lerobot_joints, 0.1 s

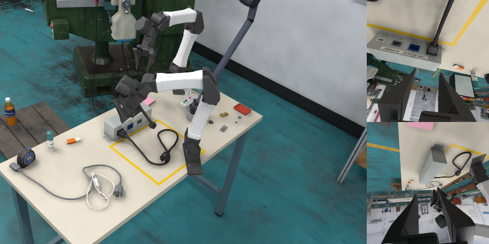R joints 35 -17 104 53 66 -28, 285 -84 1073, 25 67 -70, -94 33 -3, 50. L joints 9 -10 113 48 66 -33, 356 204 988, 36 -47 -81, 75 66 -4, 55. Camera 418 1539 2039, -18 -77 -61, -98 12 13
{"right_j1.pos": 34.5, "right_j2.pos": -16.9, "right_j3.pos": 104.0, "right_j4.pos": 52.9, "right_j5.pos": 66.1, "right_j6.pos": -27.8, "right_grip.pos": 67, "left_j1.pos": 9.4, "left_j2.pos": -9.7, "left_j3.pos": 113.2, "left_j4.pos": 48.4, "left_j5.pos": 66.2, "left_j6.pos": -32.7, "left_grip.pos": 74}

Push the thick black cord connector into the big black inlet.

{"done": true}
